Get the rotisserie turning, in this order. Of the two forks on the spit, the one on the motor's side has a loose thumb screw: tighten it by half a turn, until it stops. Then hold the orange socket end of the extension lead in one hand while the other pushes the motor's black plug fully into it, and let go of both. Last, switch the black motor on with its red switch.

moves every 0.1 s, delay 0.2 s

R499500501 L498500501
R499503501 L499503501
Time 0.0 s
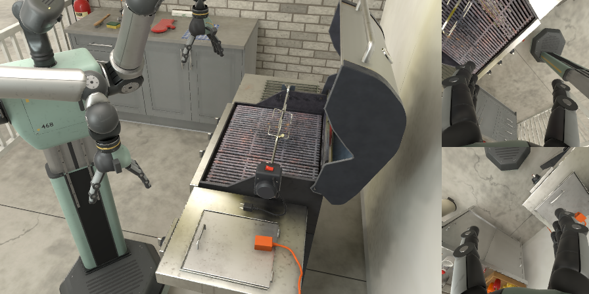C537 R427672432500600500586500551126t500425645i523574647m500574647r477574647e352587428 L478639581499600501414500448126t500576645i523426647m500426647r477426647e444567511

R498510500e500509499 L499510501e500509500
R498518500e499518499 L499518500e500518499
R498524500e500523499 L498523500e501523499
R499523501e500522499 L498523501e502522499
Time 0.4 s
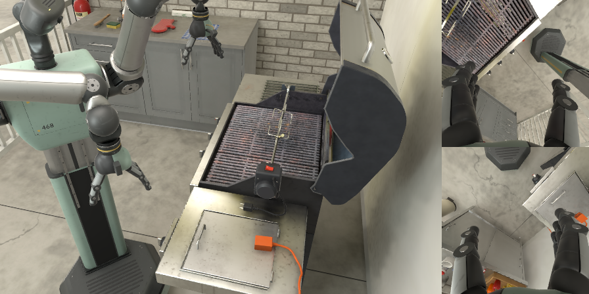C537 R427676432500600500586500551126t500425645i523574647m500574647r477574647e352589428 L478642581499600501414500448126t500576645i523426647m500426647r477426647e444568511

R499522501e500522499 L498523501e501521499
R499518501e500520501 L498519501e499520500
R499511501e499514503 L498511501e495515502
hold
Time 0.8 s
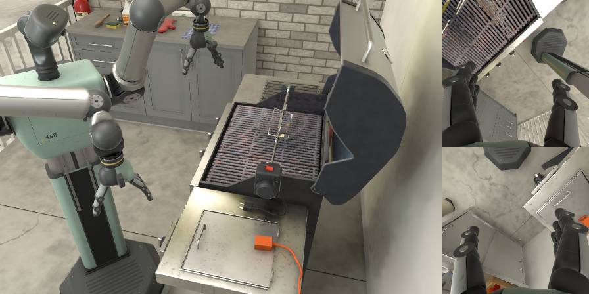C537 R427686432500600500586500551126t500425645i523574647m500574647r477574647e352599427 L478652581499600501414500448126t500576645i523426647m500426647r477426647e445578510

hold
L499500500
hold
hold
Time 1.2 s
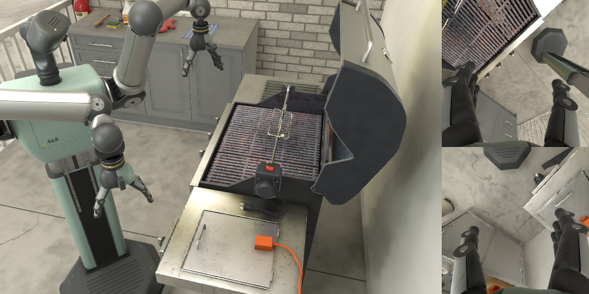C537 R427687432500600500586500551126t500425645i523574647m500574647r477574647e352602428 L478654581499600501414500448126t500576645i523426647m500426647r477426647e443582511

Li500498499r500498499
Li500491496r500491496
Li500483491r500483491
Li500481489r500481489
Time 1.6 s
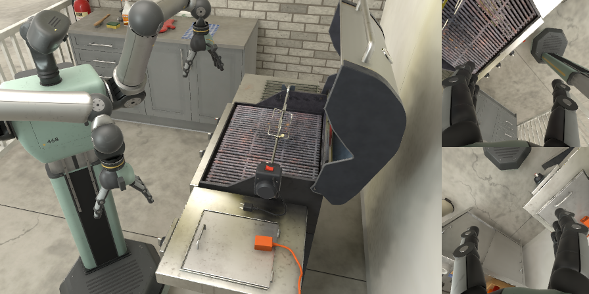C537 R427687432500600500586500551126t500425645i523574647m500574647r477574647e352602428 L478654581499600501414500448126t500576645i523425646m500426647r477425646e443582511

Li500481487r500481487
Li500487490r500487490
hold
hold
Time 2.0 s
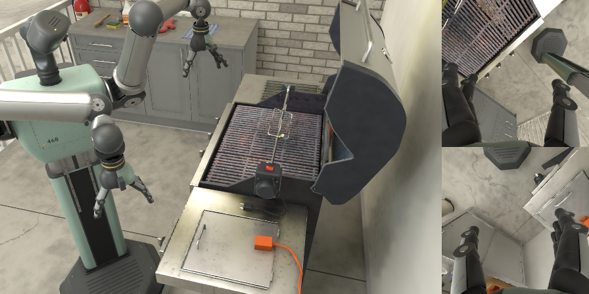C537 R427687432500600500586500551126t500425645i523574647m500574647r477574647e352602428 L478654581499600501414500448126t500576645i523403633m500426647r477403633e443582511

Li500498499r500498499
L502502500500496500500t500496500m500504500
L509506498501490500500t500493500m500507500
L517511495502483500500t500491500m500509500
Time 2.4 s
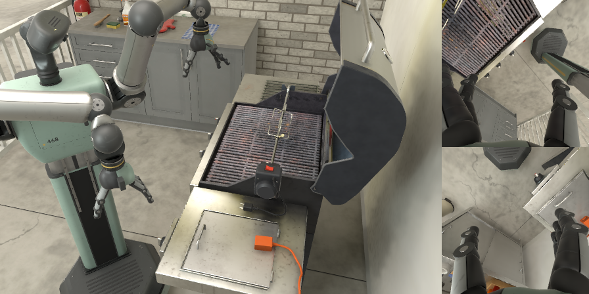C537 R427687432500600500586500551126t500425645i523574647m500574647r477574647e352602428 L478654581499600501415500448126t500575645i523397628m500426647r477397628e443582511

L524515493503476500500t500490500m500510500
L528518492503471500500t500491500m500510500
L528518492503470500500t500492500m500510500
L528518493504470500500t500494500m500511500
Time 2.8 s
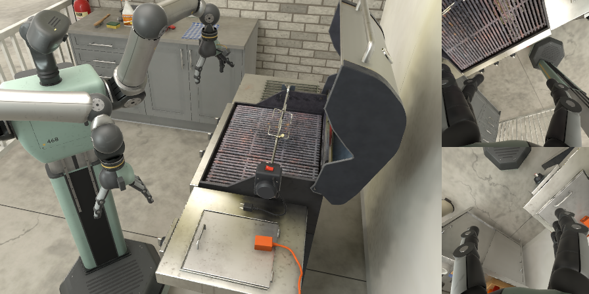C537 R427687432500600500586500551126t500425645i523574647m500574647r477574647e352602428 L487659579498600504434502425109t500564646i523397629m500438647r477397629e446584510

L529518492504470499500t500494500m500511500e509504503
R498500500 L529518491503470499500t500493499m500511500
L528518492503470499500t500493499m500511500
L529518492504470500500t500492499m500511500
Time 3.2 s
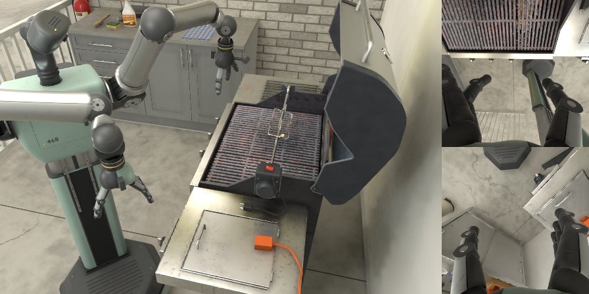C537 R427687432500600500586500551126t500425645i523574647m500574647r477574647e352602428 L500667575495600508473506404088t500557646i523397629m500451647r477397629e451586511

L529518492504470500500t500492500m500512500
L529518492503471499500t500491500m500512500
L529518492503470499500t500491500m500512500e515503519
L529517492504470500500t500491500m500512500e515504522
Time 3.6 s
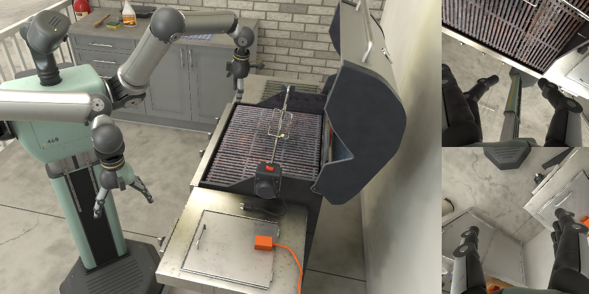C537 R427687432500600500586500551126t500425645i523574647m500574647r477574647e352602428 L514675572490599511517512402066t500548645i523397629m500465647r477397629e457588515

L529517492504471500500t500491500m500506500
L529518491503470499500t500490500m500506500
L530518492503470499500t500489500
L529517493504471499500t500488500
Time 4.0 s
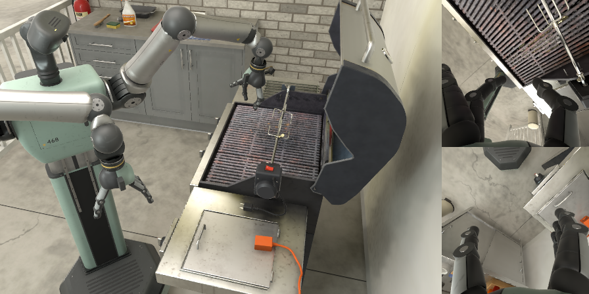C537 R427687432500600500586500551126t500425645i523574647m500574647r477574647e352602428 L527683568485598511558517421044t500538645i523397629m500477647r477397629e465590525

L529517492504470499500t500488500
L529518492504470500500t500494498i500501501m500510496r500501501
L529518492503470500500t500499500i500501500m500500499r500501500
L530518493503470499500t500498500m500498500
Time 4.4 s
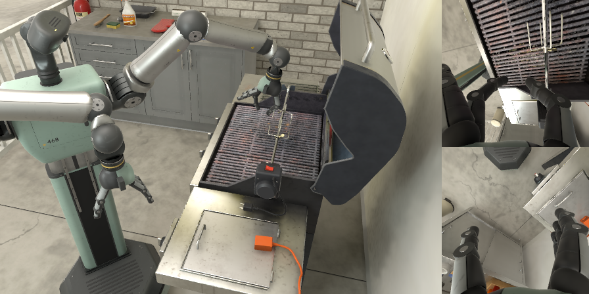C537 R427687432500600500586500551126t500425645i523574647m500574647r477574647e352602428 L541691565481598509587521455028t500526645i523397629m500480647r477397629e473596535

L529518493504470499500t500495499m500504499
L529518492504470499500t500487496i500501501m500518494r500501501
L529518492504471499500t500498500i500496496m500497501r500496496
L525515494503474500500i500496496r500496496
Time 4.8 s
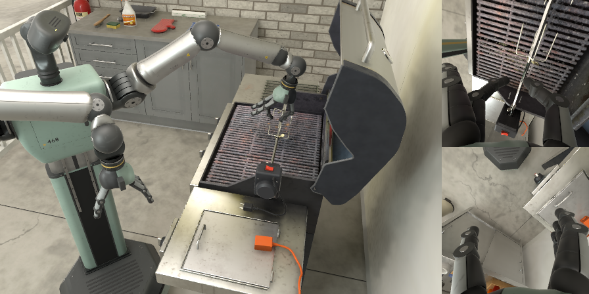C537 R427687432500600500586500551126t500425645i523574647m500574647r477574647e352602428 L554699561478597505598522499020t500522644i523402633m500485645r477402633e483607545

L518511496502481500500
L511507497501488499500m500495501
Li500494494
L499499500500499499500
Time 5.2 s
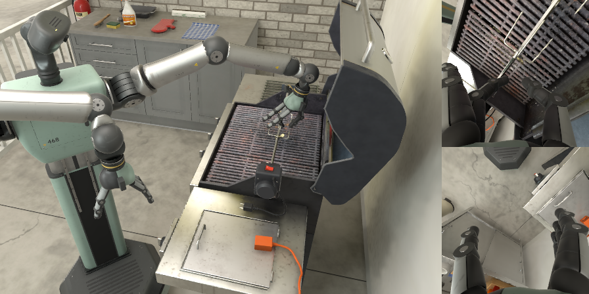C537 R427687432500600500586500551126t500425645i523574647m500574647r477574647e352602428 L564705559476597501592522533022t500520644i523402633m500481646r477402633e491622550

Lr500496496
Li500496496
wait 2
L497499500
Lr500496497
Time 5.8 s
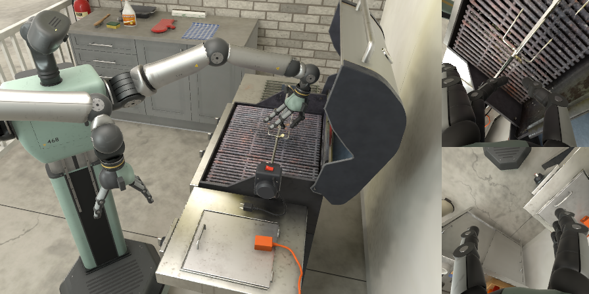C537 R427687432500600500586500551126t500425645i523574647m500574647r477574647e352602428 L565705559477597501591521535024t500521645i523401633m500480646r477403634e492624550

Li500496496
hold
Lr500496496
L498501501
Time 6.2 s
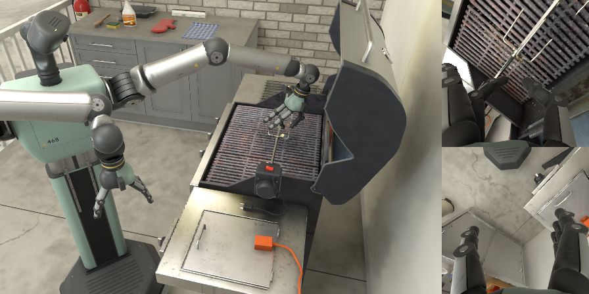C537 R427687432500600500586500551126t500425645i523574647m500574647r477574647e352602428 L565705559477597501591521535024t500521645i523402633m500480646r477401633e491623550

L496508503501500501500i500496496r500496497
L495516506502500502500r500497498
L494522508503501502500r500497497
L494525509503501502500r500499499
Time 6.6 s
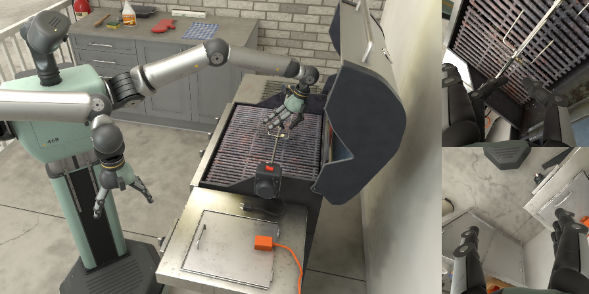C537 R427687432500600500586500551126t500425645i523574647m500574647r477574647e352602428 L564708559476597502591522535024t500521645i523402633m500480646r477399631e492624550

L494522507503500502500i500496496r500498498
L496515506502500502500
L496511505
L496510504501500501500
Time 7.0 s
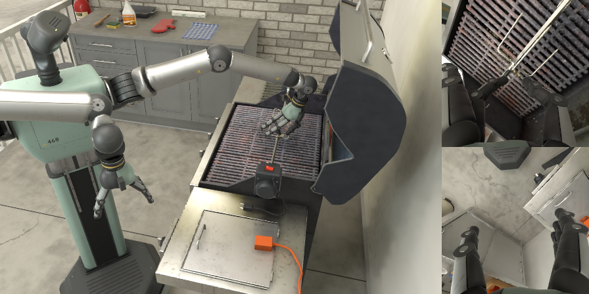C537 R427687432500600500586500551126t500425645i523574647m500574647r477574647e352602428 L562717562473596506590523536024t500521645i523402633m500480646r477399631e494629549

L497506502i500496496
hold
hold
hold
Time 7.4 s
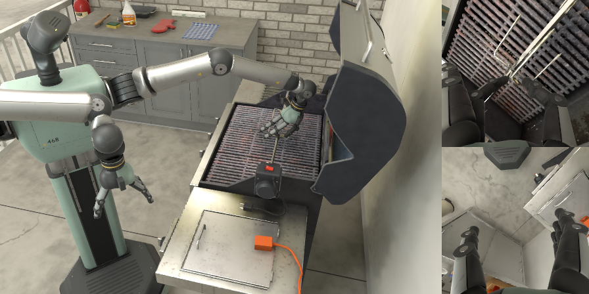C537 R427687432500600500586500551126t500425645i523574647m500574647r477574647e352602428 L561721564471596507590524536024t500521644i523402634m500480646r477399631e495632549

L499498501500500501500t500498500i500495495m500503500r500498498
L500497501500499502500t500496500m500504500
Lm500504500
Lt500496500m500504500r500498498
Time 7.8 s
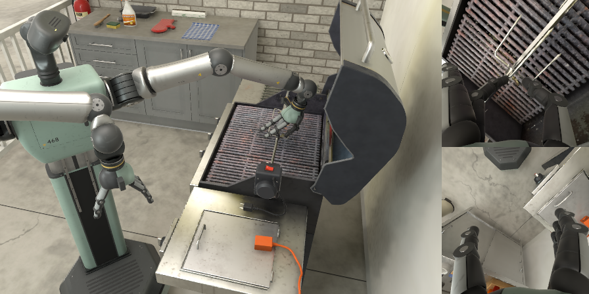C537 R427687432500600500586500551126t500425645i523574647m500574647r477574647e352602428 L562720564470595507590525536022t500520644i523402634m500481646r477399631e495633549

Lt500496500m500504500
Lt500496500m500504500
Lt500496500m500504500
Lt500496500m500504500
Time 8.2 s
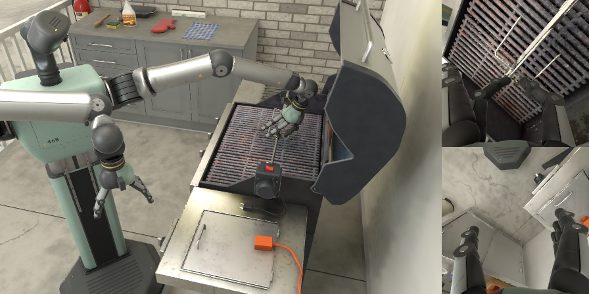C537 R427687432500600500586500551126t500425645i523574647m500574647r477574647e352602428 L562720564470595507589526537012t500516644i523402633m500486646r477400631e495634549

Lt500496500m500504500
Lt500501500m500505500
Lt500501500m500501500
Lt500491496i500497497m500514493r500499499
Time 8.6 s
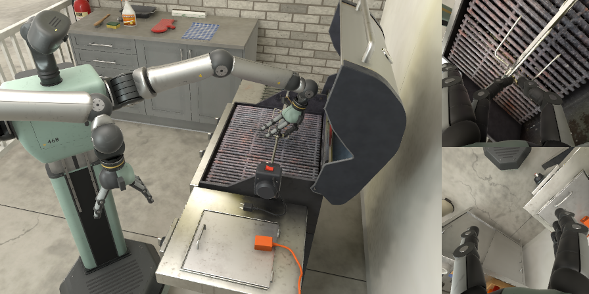C537 R427687432500600500586500551126t500425645i523574647m500574647r477574647e352602428 L562720564470595507589526537005t500512645i523402633m500490647r477400631e495634549

Lt500480490i500499500m500526484r500502502
Lt500475486i500503502m500533477r500505504
Lt500477487i500505504m500531479r500507505
Li500507505m500531480r500507505
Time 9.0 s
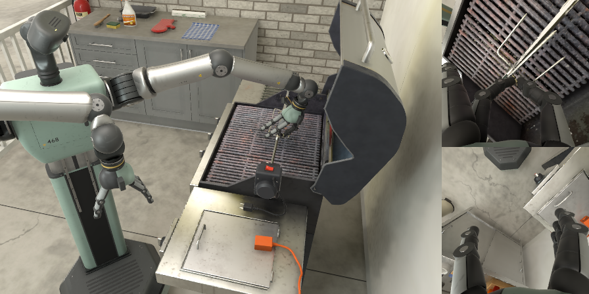C537 R427687432500600500586500551126t500425645i523574647m500574647r477574647e352602428 L562720564469595507589526537000t500510644i523403634m500494645r477401633e495634549

L499500501i500507505r500507505
Lr500507504
Li500505503r500506504
hold
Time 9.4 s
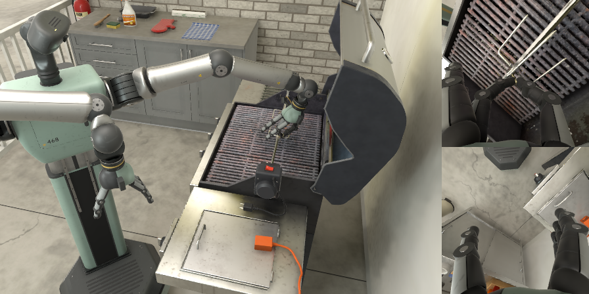C537 R427687432500600500586500551126t500425645i523574647m500574647r477574647e352602428 L562720564469595507589526537000t500509643i523410639m500494644r477410639e495634549

Li500503502r500505502
Li500503502r500502501
Lr500502501
Li500501500r500503501
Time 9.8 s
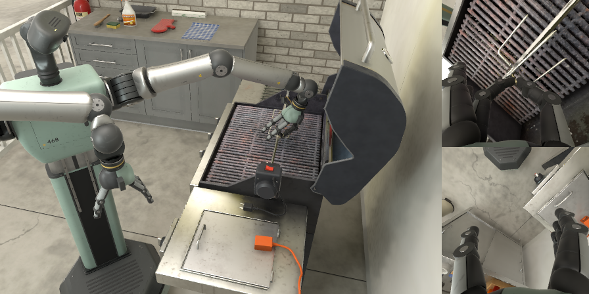C537 R427687432500600500586500551126t500425645i523574647m500574647r477574647e352602428 L562720564469595507589526537000t500509643i523414642m500494644r477417643e495634549

L498499500502505499500
L497499500505510498500
L497499499508514499500i500503501r500503501
L497499498511517501500
L497499498513519504500i500504502
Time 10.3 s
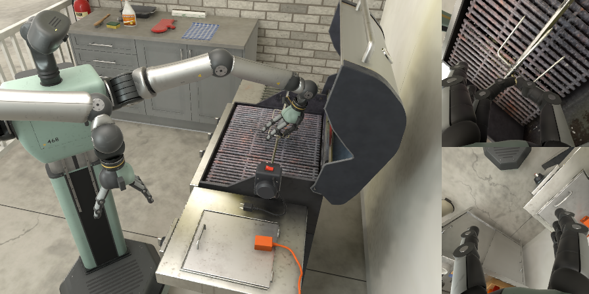C537 R427687432500600500586500551126t500425645i523574647m500574647r477574647e352602428 L561720564471595512592524532000t500509643i523416642m500494644r477420644e495632546

L497499499513519506500i500504502
L497500499514517507500
L497500499515516507500m500529482
L498501498515516508500
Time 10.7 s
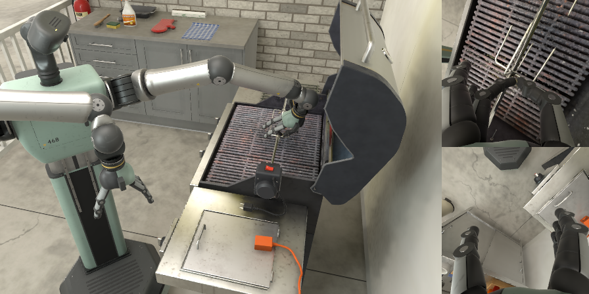C537 R427687432500600500586500551126t500425645i523574647m500574647r477574647e352602428 L561720564472589536596526511000t500510644i523420644m500494644r477422645e495634532

L498501498515516508500
L497501499514517509500
L497501499513517510500
L497501499512516510500t500476486m500527484
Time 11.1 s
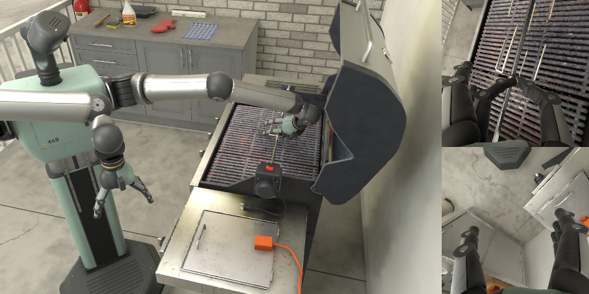C537 R427687432500600500586500551126t500425645i523574647m500574647r477574647e352602428 L561720563473575561593538495000t500510644i523422645m500495643r477422645e494643519

L497502500511516511500
L498502500508516514500
L498502500506515516500
L499502501505514517500
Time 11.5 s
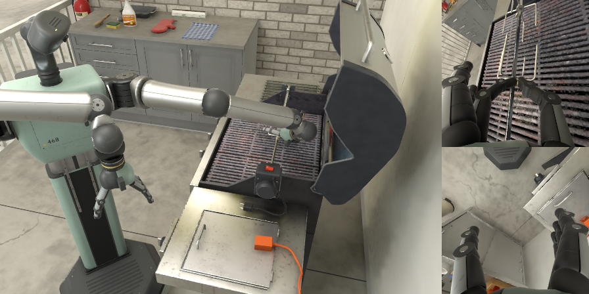C537 R427687432500600500586500551126t500425645i523574647m500574647r477574647e352602428 L561720563480558579582554481000t500510644i523422645m500496643r477422645e491652508

L499502501504514518500
L498502501502515518500
L497501501499515517500
L497500502496515517500
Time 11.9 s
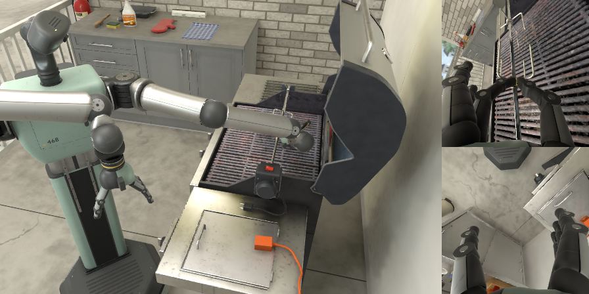C537 R427687432500600500586500551126t500425645i523574647m500574647r477574647e352602428 L562721562484547587559575471000t500509644i523422645m500495643r477422645e490659505

L497499502493514516500
L497498502489511516500
L498498502487508517500
L498498503484507516500
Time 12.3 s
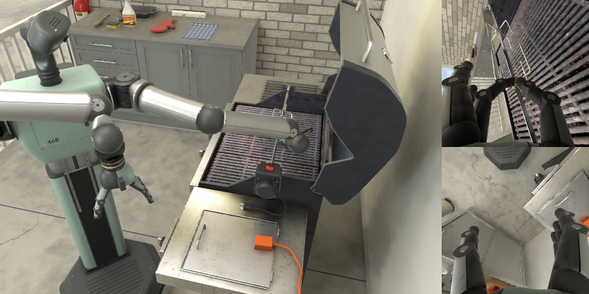C537 R427687432500600500586500551126t500425645i523574647m500574647r477574647e352602428 L562721562492548587531585457000t500509643i523422645m500495644r477422645e487660500

L498497503482507514500
L498497503481507513500
L498497503481508512500
L498497503482510512500
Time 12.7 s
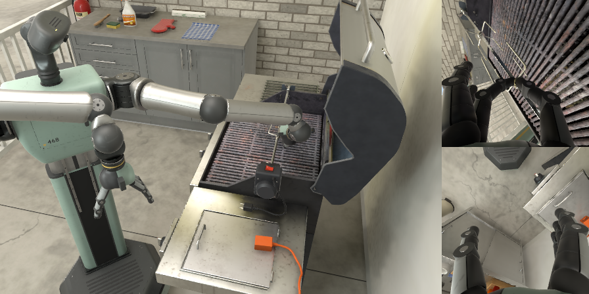C537 R427687432500600500586500551126t500425645i523574647m500574647r477574647e352602428 L562721563489564576505577436000t500509643i523422645m500495644r477422645e490653506

L498497502484511512500
L498498502486513512500
L498498502488515512500
L498497502488516512500
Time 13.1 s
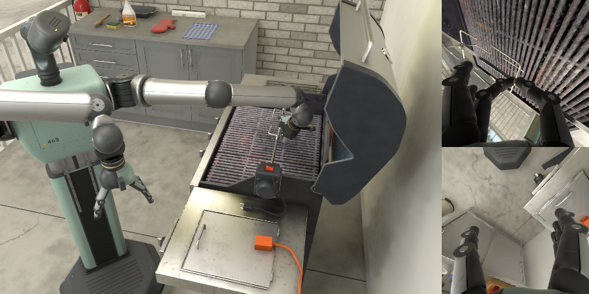C537 R427687432500600500586500551126t500425645i523574647m500574647r477574647e352602428 L562721563485579560482557420000t500509643i523422645m500494645r477422645e494646517

L498497502486515511500
L499497503483514510500
L499497503481512509500m500530481
L499498503481511508500
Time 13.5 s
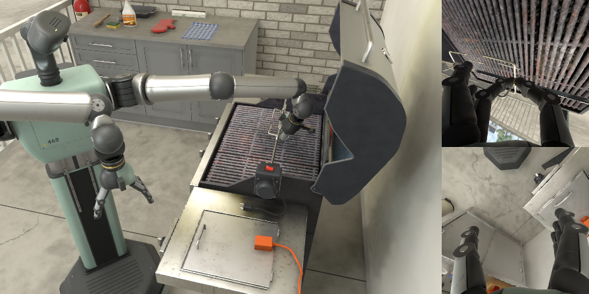C537 R427687432500600500586500551126t500425645i523574647m500574647r477574647e352602428 L562721563483586548455537418000t500508643i523422645m500494645r477422645e496644527

L499498502482512508500
L500498501484514509500e500503532
L500498501486516510500e499504523
L499498500488517509500e499505515
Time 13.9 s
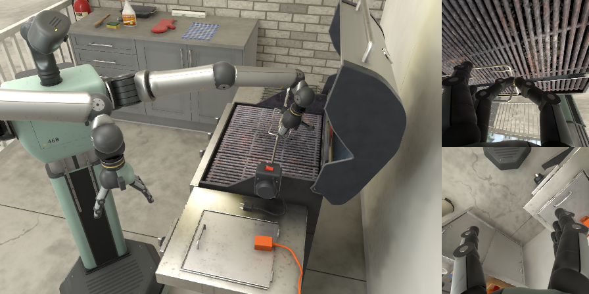C537 R427687432500600500586500551126t500425645i523574647m500574647r477574647e352602428 L562721564478594527438507422000t500508643i523422645m500494645r477422645e497643546

L499498500488518506500e499502510
L499498500487518501500e498491506
L497497500487517496500
L497496501486515495500t500480488m500532479e496484508
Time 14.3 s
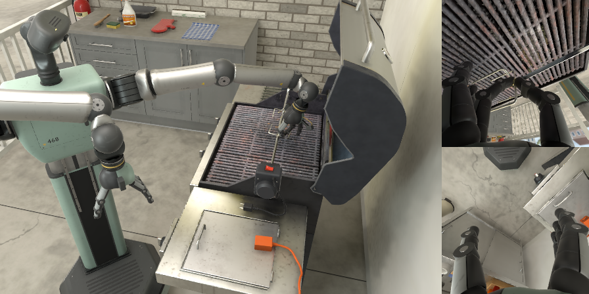C537 R427687432500600500586500551126t500425645i523574647m500574647r477574647e352602428 L562721564470594514421484441000t500507643i523422645m500493646r477422645e497645554

L497496501485514496500e496492515
L498496501487511499500e498505519
L499497501491508501500e498508517
L499497500495505501500
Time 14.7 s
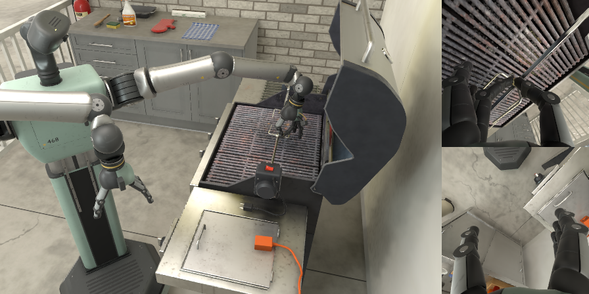C537 R427687432500600500586500551126t500425645i523574647m500574647r477574647e352602428 L561720565477597500409478464000t500507642i523422645m500493646r477422645e495639558

hold
hold
hold
Lt500490495m500518491
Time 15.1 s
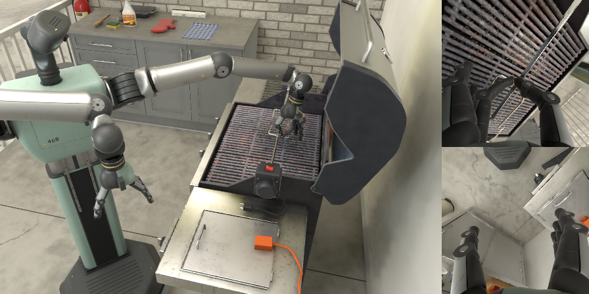C537 R427687432500600500586500551126t500425645i523574647m500574647r477574647e352602428 L561720565475597493407474474000t500507643i523422645m500493646r477422645e495642562

Lt500499500m500501500
Lt500501500m500499500
hold
Lt500501499m500501499
Lm500501499
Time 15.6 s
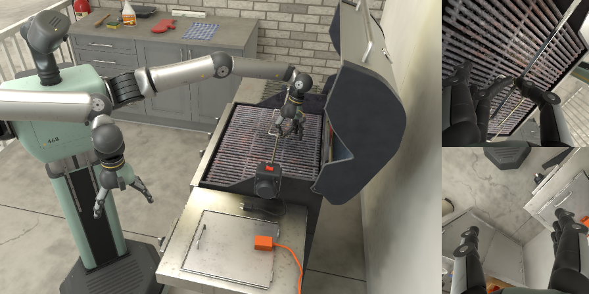C537 R427687432500600500586500551126t500425645i523574647m500574647r477574647e352602428 L562720565475597493407474474002t500509643i523422645m500489647r477422645e495641562

Lt500505500i500498499m500497499r500498499
Lt500510502i500487493m500491499r500488494
Lt500511502i500482489m500489499r500483491
Li500482488m500493500r500486492
Li500488491m500498500r500487491
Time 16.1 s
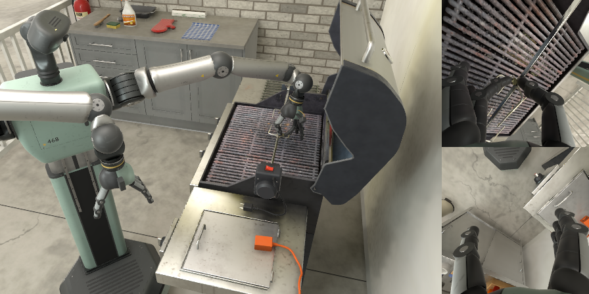C537 R427687432500600500586500551126t500425645i523574647m500574647r477574647e352602428 L562720564475597493407474474013t500515644i523415642m500484646r477415642e495642562

Li500492494r500491493
Lr500493494
Lt500501500i500498498
hold
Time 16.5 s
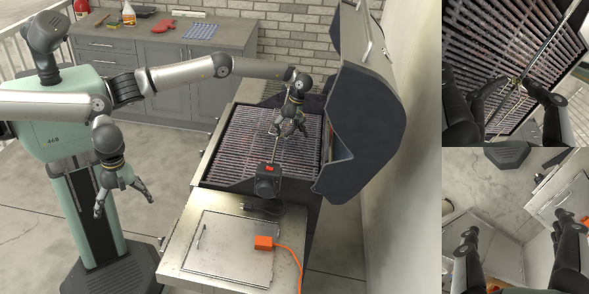C537 R427687432500600500586500551126t500425645i523574647m500574647r477574647e352602428 L562720564475597493407474474023t500521645i523399630m500480646r477400631e495642562

Li500499499r500498498
L499495500r500497497
L501489500i500497498e499493499
L503481499501500501500i500497497e498488497
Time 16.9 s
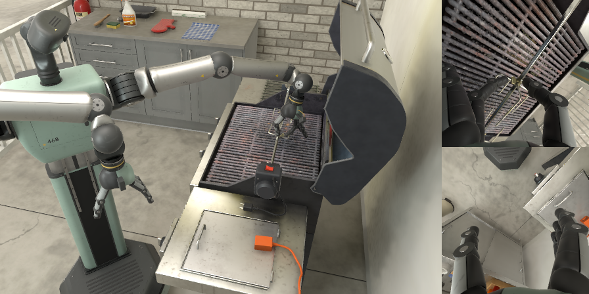C537 R427687432500600500586500551126t500425645i523574647m500574647r477574647e352602428 L562719565475597493407474474024t500521645i523400632m500480646r477400631e495642562

L503475498i500498498e499491497
L504474498501500500500i500499499e499493498
L505475499501500500500e500495497
L503482499501500501500e500497496
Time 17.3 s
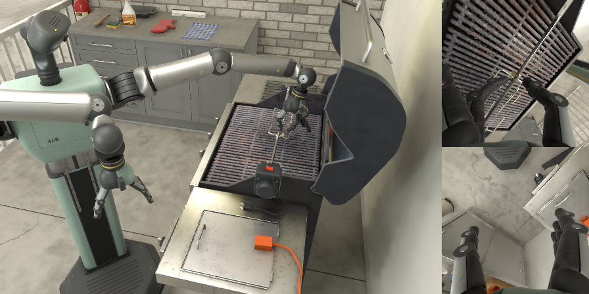C537 R427687432500600500586500551126t500425645i523574647m500574647r477574647e352602428 L563711564474596494407473473024t500521645i523398629m500480646r477400631e494638562

L500492499e500500498
hold
hold
hold
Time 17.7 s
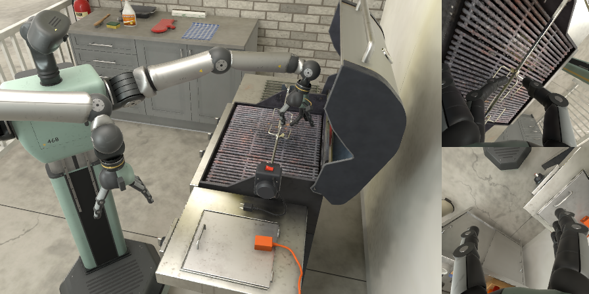C537 R427687432500600500586500551126t500425645i523574647m500574647r477574647e352602428 L565705563473596494408473473024t500521645i523398629m500480646r477400631e494636561

L494495490499500498500t500505500m500496500
L488491478498500495500t500508500m500492500
L482485466497499492500t500511500m500489500
L477482459495499491500t500512500m500489500
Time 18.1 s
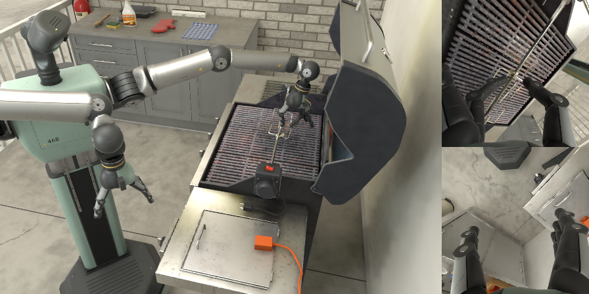C537 R427687432500600500586500551126t500425645i523574647m500574647r477574647e352602428 L564704560475597494407475473028t500523645i523398629m500478646r477400631e494634560

L477480455494499490500t500512500m500489500
L478483455495499490500t500509500m500491500
L480485454495499490500t500506500
L482487452494499490500e471470459
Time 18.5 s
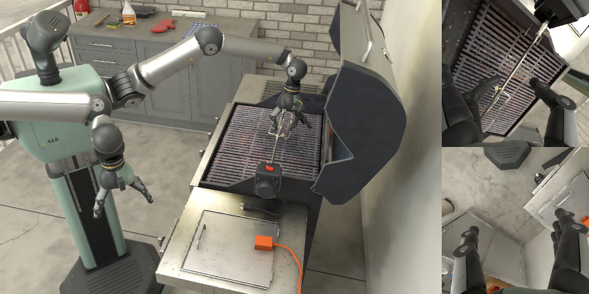C537 R427687432500600500586500551126t500425645i523574647m500574647r477574647e352602428 L556697542490599487405487473054t500536645i523398629m500465646r477400631e486612545

L484489452494499490500e471475464
L485490450494499490500e471480464
L488493449495499490500e473486466
L491497449495499490500e475491469
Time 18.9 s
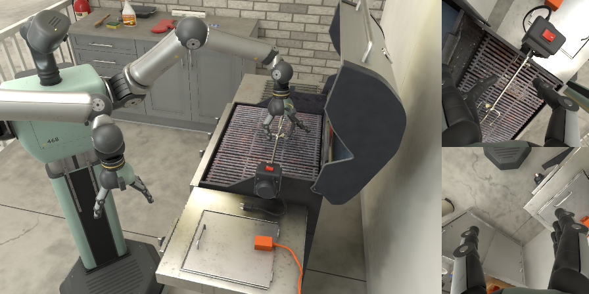C537 R427687432500600500586500551126t500425645i523574647m500574647r477574647e352602428 L550692521506598480404500472062t500540645i523398629m500461646r477400631e474598526

L494500448495499489500e478495470
L496503449495499489500
L499505449494499490500
L502508450494499490500
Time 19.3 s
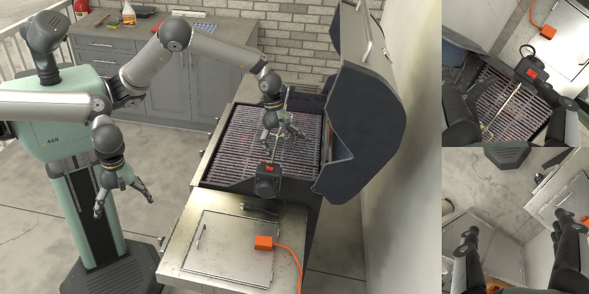C537 R427687432500600500586500551126t500425645i523574647m500574647r477574647e352602428 L548691498521594473405513471062t500540645i523398629m500461646r477400631e463594512

L506511449495499490500e492511475
L508513451496499490500e495513477
L509514452495499490500e497518476
L510516452495500490500e496526468
